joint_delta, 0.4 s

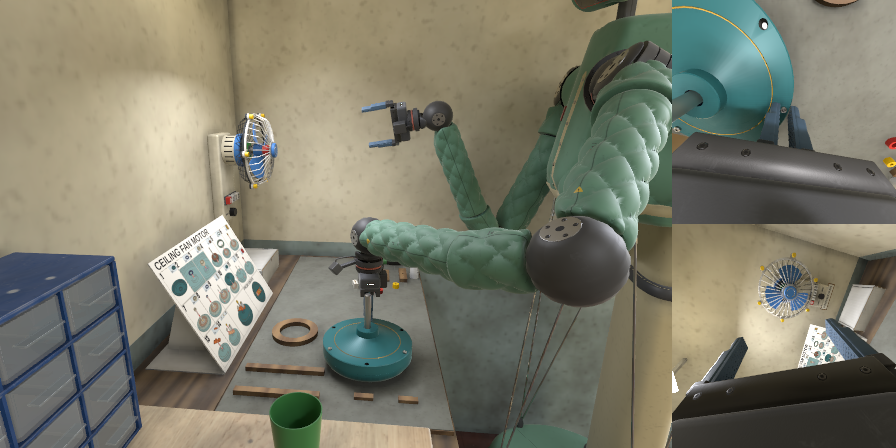R joints 19 -6 -27 134 -21 -76 78, 701 1 1346, 98 11 -17, -10 -42 -90, 110. L joints 34 60 -60 113 59 -81 -115, 610 361 903, -1 -1 -100, 31 -95 0, 13. Torso joints 901. Base. Camera 401 1270 1403, 30 -92 -27, -95 -31 0

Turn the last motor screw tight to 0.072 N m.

L447483570500483472985500 B500500500
